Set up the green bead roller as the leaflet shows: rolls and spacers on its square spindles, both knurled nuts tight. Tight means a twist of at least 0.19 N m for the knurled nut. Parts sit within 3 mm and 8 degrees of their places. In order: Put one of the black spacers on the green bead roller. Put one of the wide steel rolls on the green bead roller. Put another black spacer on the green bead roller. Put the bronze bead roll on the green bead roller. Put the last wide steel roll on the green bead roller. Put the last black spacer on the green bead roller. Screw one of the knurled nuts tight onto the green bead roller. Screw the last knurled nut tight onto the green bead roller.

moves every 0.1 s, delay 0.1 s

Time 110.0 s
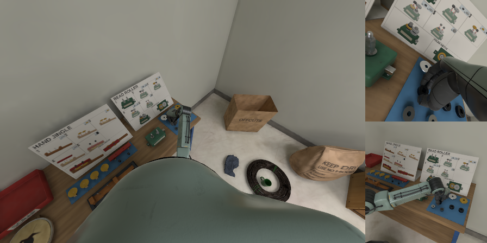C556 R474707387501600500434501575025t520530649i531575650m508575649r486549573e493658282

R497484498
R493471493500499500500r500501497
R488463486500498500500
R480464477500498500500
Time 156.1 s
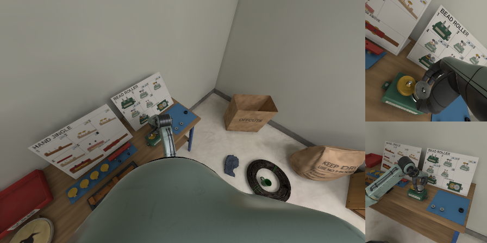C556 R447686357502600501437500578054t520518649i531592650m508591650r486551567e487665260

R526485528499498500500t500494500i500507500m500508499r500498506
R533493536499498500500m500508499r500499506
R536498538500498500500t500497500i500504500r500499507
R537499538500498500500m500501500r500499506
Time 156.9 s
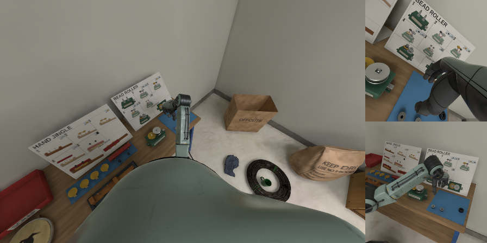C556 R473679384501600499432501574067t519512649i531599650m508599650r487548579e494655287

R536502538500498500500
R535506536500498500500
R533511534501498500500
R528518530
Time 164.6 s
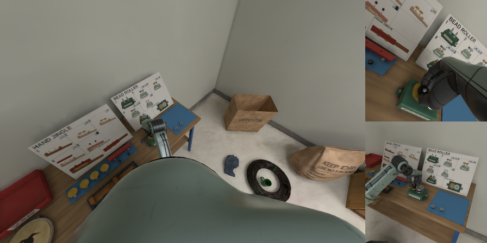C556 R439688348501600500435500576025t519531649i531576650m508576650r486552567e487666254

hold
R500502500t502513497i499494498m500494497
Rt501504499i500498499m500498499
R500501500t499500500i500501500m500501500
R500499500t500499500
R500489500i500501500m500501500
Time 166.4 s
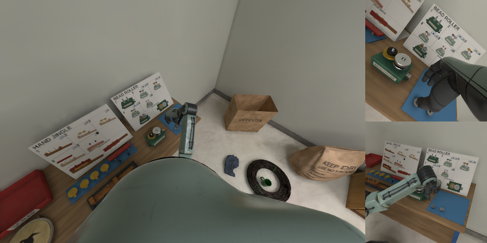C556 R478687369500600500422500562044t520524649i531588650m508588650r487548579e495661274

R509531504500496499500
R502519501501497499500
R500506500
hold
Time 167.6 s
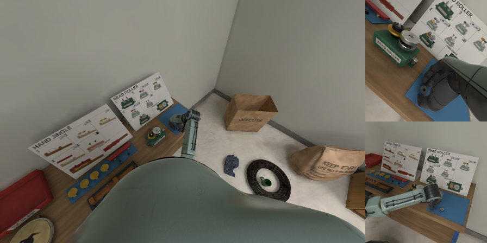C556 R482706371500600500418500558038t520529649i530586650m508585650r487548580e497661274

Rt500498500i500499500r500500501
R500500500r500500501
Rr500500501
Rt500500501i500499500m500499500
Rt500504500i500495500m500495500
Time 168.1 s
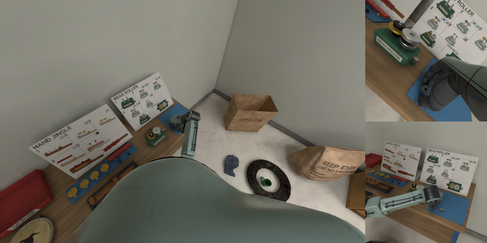C556 R482707371500600500418500558036t520529648i530584650m508584650r487548580e497661273

hold
Rt500505500i500495500m500495500
Rt500504500i500495500m500495500
Rt500504500i500495500m500495500
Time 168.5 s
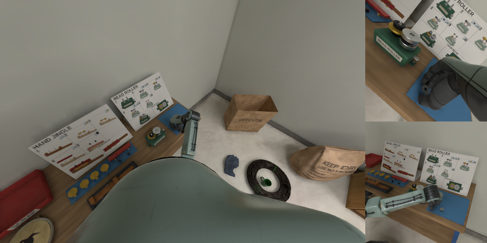C556 R482707371500600500418500558027t520532649i530578650m508578650r487548580e497661273

Rt500505500i500495500m500495500
Rt500505500i500495500m500495500
Rt500501500i500499500m500499500
Rt500507498i500498499m500498499r500500499
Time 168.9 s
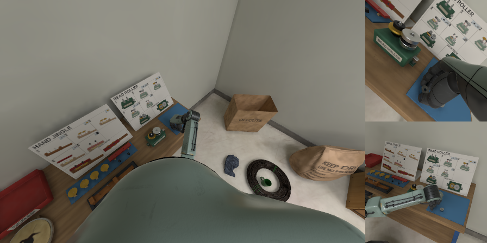C556 R482707371500600500418500558020t520535649i531573650m508574650r487548580e497661273

Rt501512496i499495498m500496497r500500496
Rt501517495i499493498m500493497
R500499500t501515496i499493498r500500496
R500490500r500500497
R499479500i499492497m499492497r500500497
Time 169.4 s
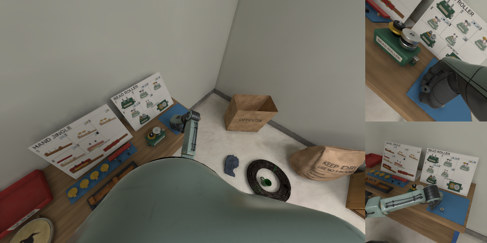C556 R482707371500600500418500558017t520537648i531573650m508574650r487548576e497661273

R497465499500496500500r500501497
R493456497500491500500r500501497
R484454494500489500500
R475458490499488500500t501515496m500493497r500501497
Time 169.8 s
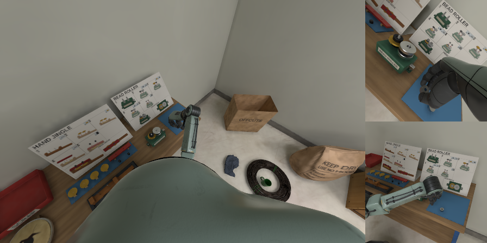C556 R480693370500600501415500553017t520537648i531573649m507573650r487549572e497660277

R464469485499488500500
R456481482499488500500
R451492480499488500500r500501498
R452499481499488501500
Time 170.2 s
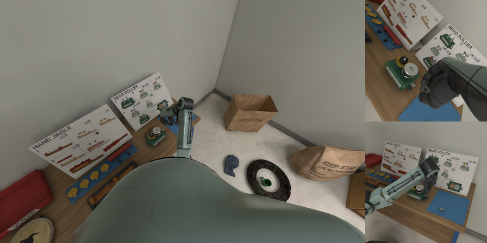C556 R466679364500600501407500537017t520537649i531573649m508573650r487550569e493659280

R461506484499489501500
R472509488500491501500
R484506494500495501500
R495502498
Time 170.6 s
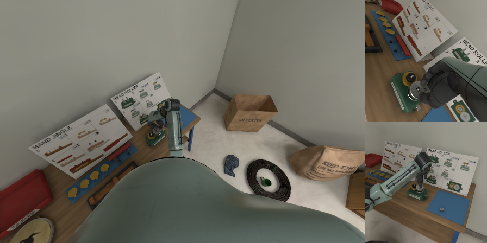C556 R449681357501600500402500522017t520537649i531573649m508573650r487551567e488659278

hold
hold
R500502499
R500504499501500501500
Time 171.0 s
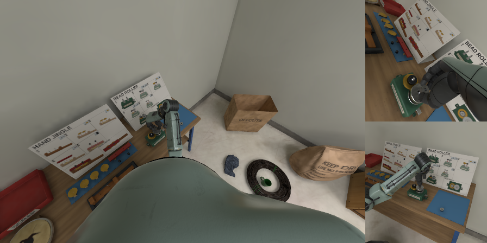C556 R447681357500600500402500520017t520537649i531573649m508573650r487551567e487659278

R500505499
R500505500
R500504500
R500503500
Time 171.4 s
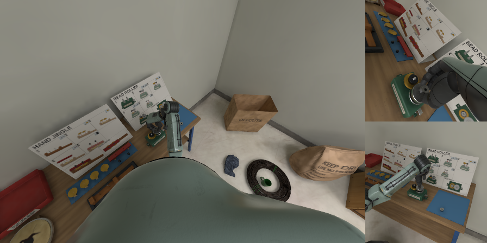C556 R447683356499600501402499520017t520537649i531573649m508573650r487551567e488660276

hold
hold
R500501500500508500500
R500501500500515500500
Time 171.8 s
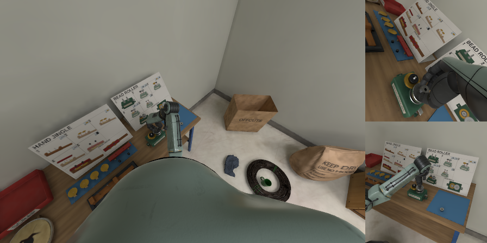C556 R447684357499600501402499520017t520537649i531572649m508573649r487551567e488660276

R499500500500518500500t503515496i498493498r500501500
R499500500500518500500
R500501500500518500500
R499501500500518500500
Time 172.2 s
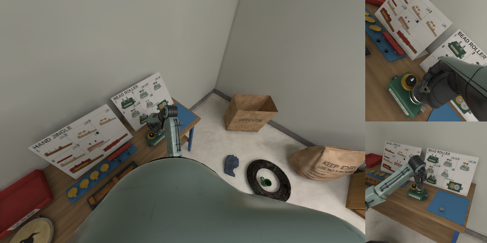C556 R447684357499600501410499544017t520536649i530573649m508573649r487552567e487662270

R499501500501518500500
R500500500501517500500
R500500500500511500500
hold
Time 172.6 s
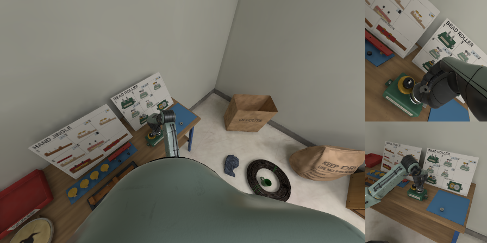C556 R447684357500600501425499566017t520537649i530573650m508573649r487552567e487664263

hold
R500502500t501512497i499495498m500495498
R500503498499500500500t500504499i500498499m500498499
R499503490t500499500i500501500m500501500
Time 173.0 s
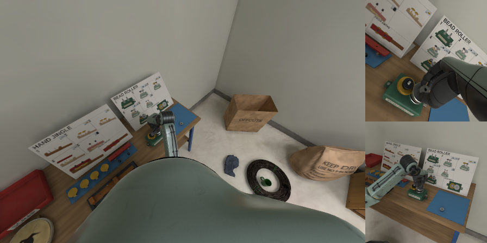C556 R447684357500600501427499569017t520536649i530573649m508573649r487552567e487664263

R500504484
R512503492t501498500i500501500m500498499
R523502507t500498500m500494498
R511503519t500496500i499502500m500492497
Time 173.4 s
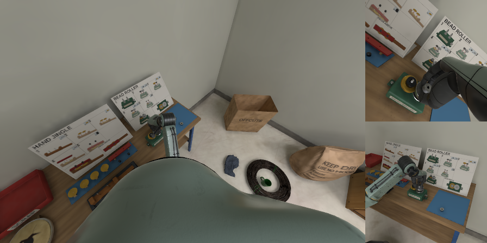C556 R450684354499600501427499569028t520535648i532580651m508585652r487552567e489665260

R493503521i497494498m500493497
R478501507i497493498m500500499
R472499489i500499499m500502500r500499503
R488499477i500501500r500498504
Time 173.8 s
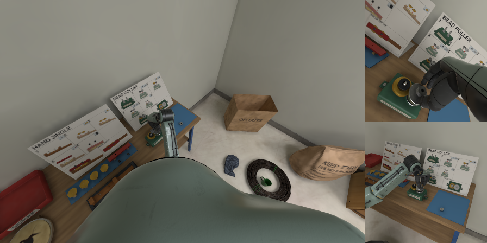C556 R445685359500600500427500569033t515525649i530577649m508577649r487552567e486663265

R510500477t506510499
R527500494i500502501m500501501r500499503
R529500512t500501500m500499500r500499504
R512502522m499491498
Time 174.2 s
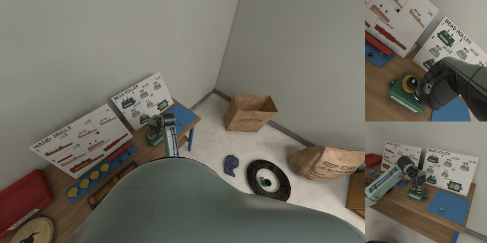C556 R450684354499600501427499568034t520533648i531583651m508588652r487550572e489665260

R491502522i499492498m500492497
R475501506i499492498m500498499
R471499488i500498499m500501500r500500502
R489499477i500501500
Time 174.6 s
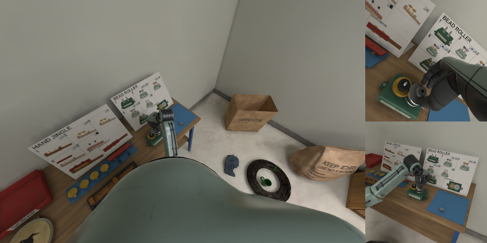C556 R445685359500600500427500569034t514525649i530579649m508578649r487549575e486663265

R510500477t507511500m500501501
R526501494t502505500r500500502
R529501512t500501500
R512502522m499491498
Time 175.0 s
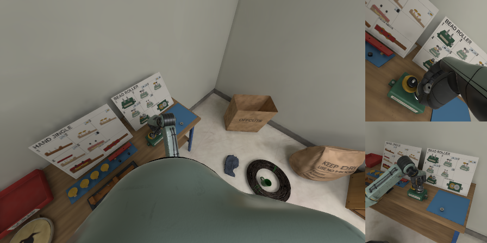C556 R450684354499600501427499569033t520533649i531583650m508588652r487549577e489665260

R491502522i498492500m500491498
R475501506i498492499m500498499
R471499489i500498500m500501500r500499501
R489499477i500501500
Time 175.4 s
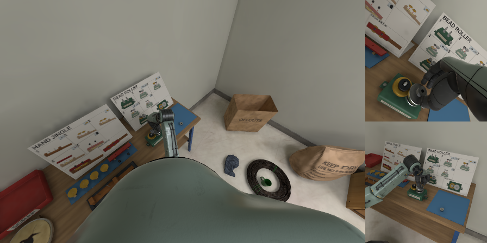C556 R445685359500600500427500569034t514525649i530579650m508578649r487549578e486663265

R510500477t507510499
R526500494
R529501513t500501500
R512502522m499491498
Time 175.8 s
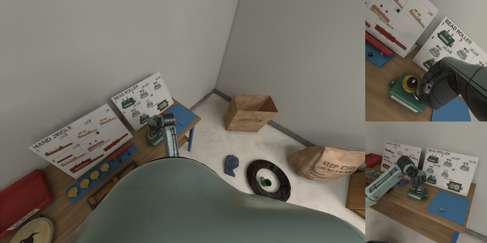C556 R450684354499600501427499568034t520533649i531583651m508589652r487548579e489665260

R491502522i498492499m500492498
R475500506i499492499m500498500
R471499488i500498499m500501500
R488499477
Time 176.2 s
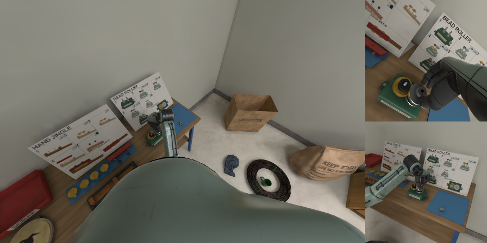C556 R445685359500600500427500569034t514526649i531579650m508579650r487548579e486663265

R510500478t507510499i500501500
R527501495
R529501512t500501500r500500501
R511502522m500491498
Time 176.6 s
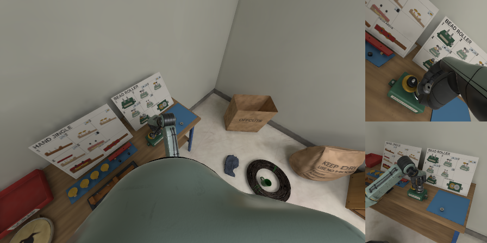C556 R450685354499600501427499568033t520533649i532583651m508588652r487548579e489665260

R491502522t499499500m500491498
R475500506i498492499m500498500
R471499488i500498500m500501500
R489499477i500501500
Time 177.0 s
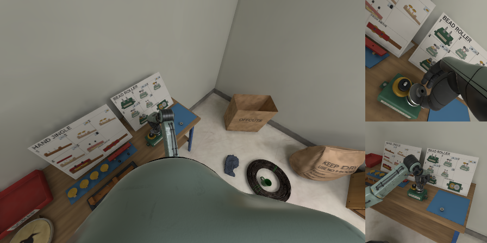C556 R445685359500600500427500569034t514525649i530579650m508579650r487548580e486663265

R510500478t507510499
R526500495i500501500
R528501511t501501500
R510502512m499491498
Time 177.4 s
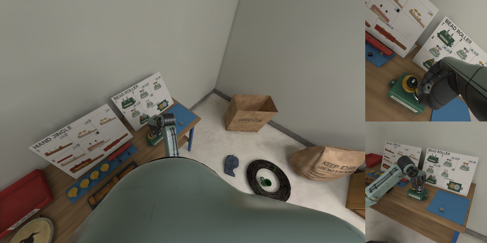C556 R450684354499600501427499569034t520533648i531583651m509588652r487548580e489665260

R490502506t499499500i498492499m499491498
R487500502i498491498m500497499
Ri499495499m500501500
Ri500499500
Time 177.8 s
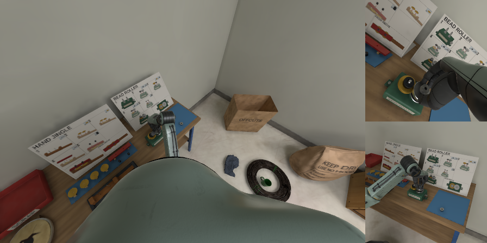C556 R448685357500600500427500569027t519532649i530579650m508578649r487548580e487664263

R500500500i501501500
R500500501i501502500
R502500509
R501500516
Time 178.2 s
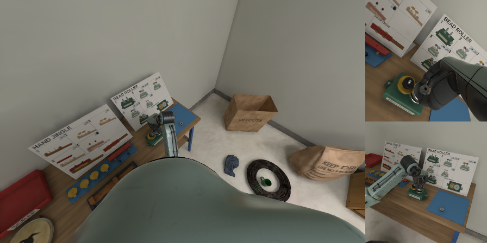C556 R447685357500600500427500569028t519532648i531580650m508580650r487548580e487664263

R488500505
R478500488
R490499477t504506499
R509500477500500500500t507511499
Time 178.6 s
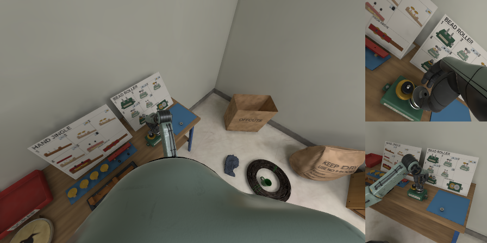C556 R443685356500600500427500569036t516525649i531580650m508580650r487548580e486663264

R525500494
R529501512t500501500
R513502522t499499500m499492498
R491502522m500492498
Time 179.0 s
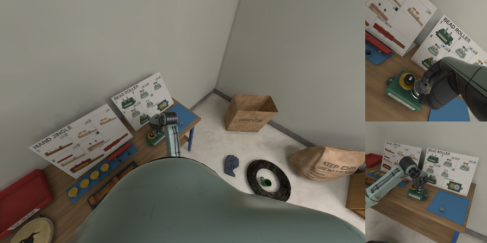C556 R452685356499600500427499569033t520534648i533588651m508583650r487548580e489664261

R475501506i498492499m500498500
R471499488i499498500
R488499477t504503500m500501500
R509500477t507510500i500501500m500501500
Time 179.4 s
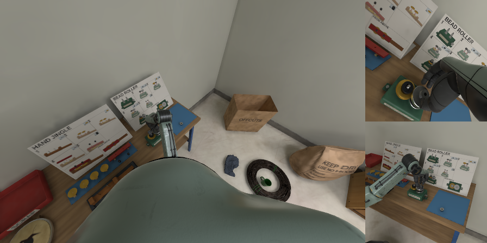C556 R443685356500600500427500569035t516525649i531579650m508579650r487548580e486663265

R526500494
R529500512t500501500
R512502522m499491498
R491502522i498493499m500492498
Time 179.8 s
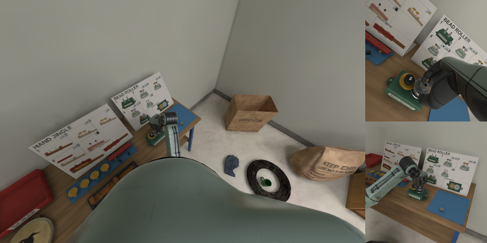C556 R452685356499600500427499569033t520533649i533588651m508583650r487548580e489664261

R475501506i498492499m500498500
R472499488i500498500m500501500
R489499477i500501500
R510500478t507510499
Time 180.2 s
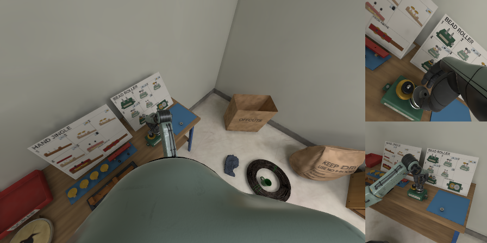C556 R443685356500600500427500569035t516525649i530579650m508580650r487548580e486663265

R526500494i500501500
R528501512t501501500
R512502522t499499500m499491498
R491501522i498492499m500491498
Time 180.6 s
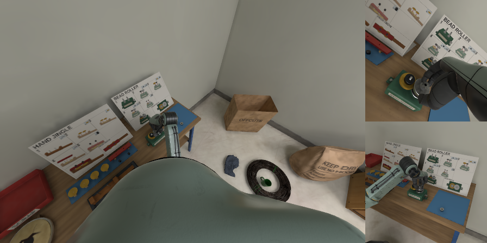C556 R452685356499600500427499569033t520533648i532588651m508583650r487548580e489664261

R475500506i499492499m500498500
R471499488i500498500
R489499477m500502500
R510500478t507510499i500501500
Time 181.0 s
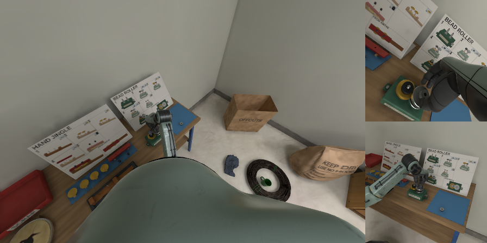C556 R443685356500600500427500569035t516525649i531579650m508579650r487548580e486663265

R526501494t503505500i500501500
R528501512t501501500
R512502522m499491498
R491502522i498493499m499491498
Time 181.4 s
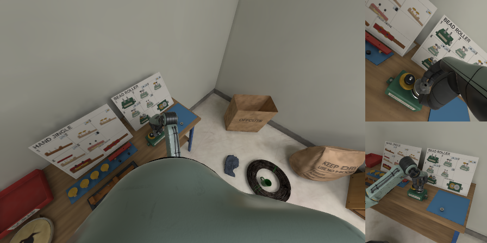C556 R452685356499600500427499569034t520533649i533588651m508583650r487548580e489664261

R475501506i498492499m500498500
R471499489i500498499
R489499477m500501501
R510500477t506510499i500501500m500501500
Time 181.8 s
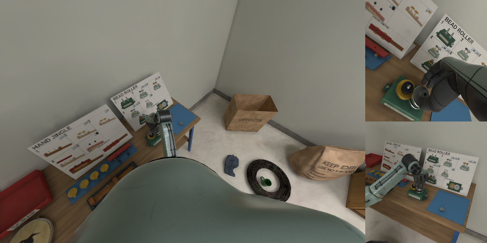C556 R443685356500600500427500569034t517525649i531579650m508579650r487548580e486663265

R526500495
R529500513t500501500
R512502522m499491497
R491502522m500492498
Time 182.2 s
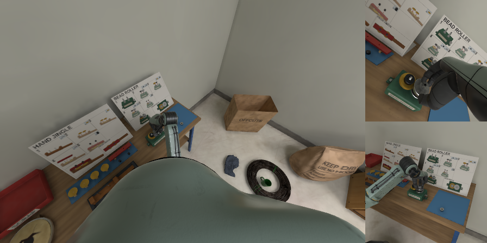C556 R452685356499600500427499569033t520533648i533588651m508583650r487548580e489664261

R475501506i499492499m500498500
R471499490i500498500m500500501
R490499487i500501500m500501501
R510500493t507510499m500501500
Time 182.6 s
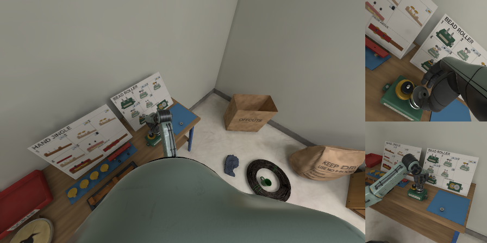C556 R443685357500600500427501569036t515524649i531579650m508579650r487548580e486663265

R514500499t504509499i500501500
Rt501503500
Rt499500500
Rt499498500
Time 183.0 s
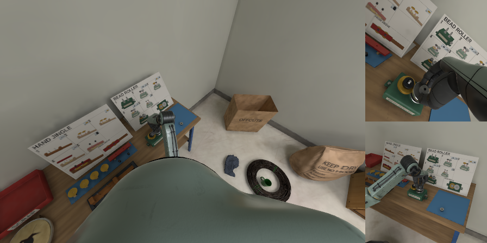C556 R447685356500600500427500569027t521534649i531580650m508580650r487548580e487664262

hold
hold
R499500490
R500500484
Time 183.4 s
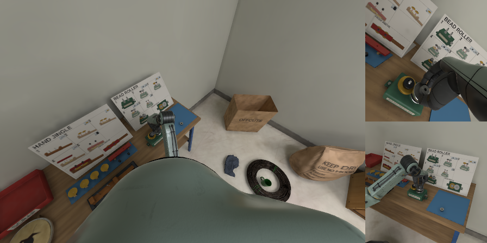C556 R447685356500600500428500569029t520532648i531580650m508580650r487548580e487664263

R512500494
R522501510
R510502520m500490498
R492502522i498492499m500491498
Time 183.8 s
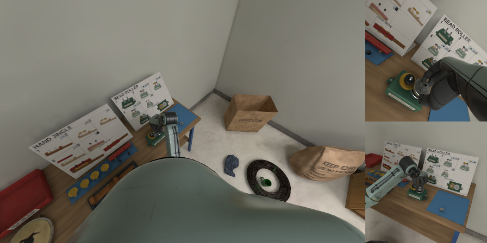C556 R452685357499600500427499569034t520532648i533588651m508583650r487548580e489664262

R476501507i498492498m500498499
R471499489i500498499m500501500
R488499477t503504500i500501500
R510500477t506511500
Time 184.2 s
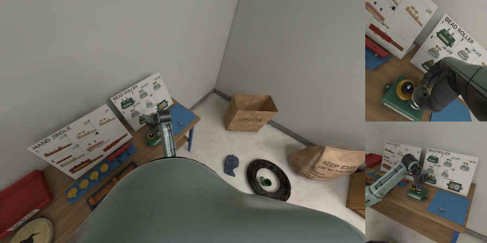C556 R443685356500600499427501569035t516525649i531579649m508579649r487548580e486663265

R527500495t502505500
R530500513t500501500
R513502522m499491498
R491502522t500499500i498492499m499491498
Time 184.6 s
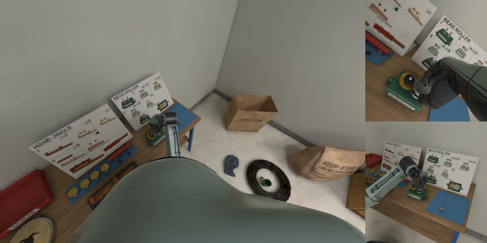C556 R452685356499600500427499569033t520533649i533588651m509583650r487548580e489664261

R475501506i499492499m500498500
R471499488i500498500m500501500
R488499477
R510500478t508510499i500501500
